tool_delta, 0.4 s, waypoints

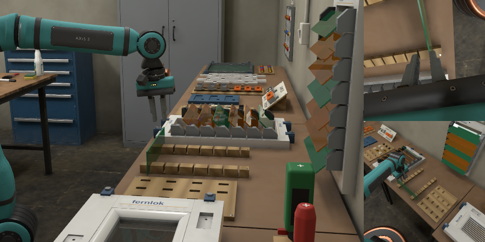R -72 350 1356, 10 100 0, -98 10 14, 20. Base. Camera 483, 0 26 97, 100 1 0

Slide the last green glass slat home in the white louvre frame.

R539504517489501501500 B500500500
